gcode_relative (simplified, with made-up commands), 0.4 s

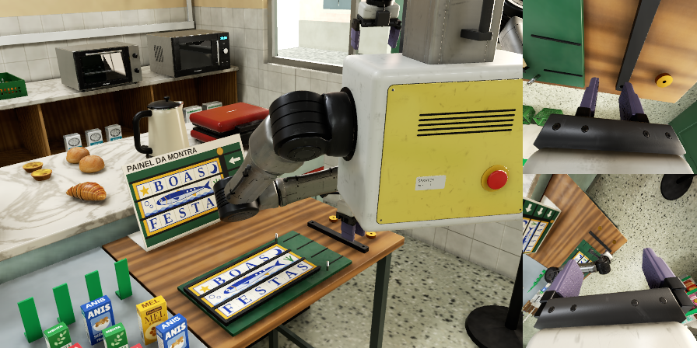R 507 -60 544, 21 0 -98, 0 -100 0, 94. L 327 25 61, -2 3 -100, 56 -83 -3, 35. Base. Camera -724 388 697, 92 -10 -39, -12 -99 -2

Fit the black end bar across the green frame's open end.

T2 G91 G1 X9.6 Y-16.4 Z-0.9 A-0.9 B-0.8 C-0.1 S34.6
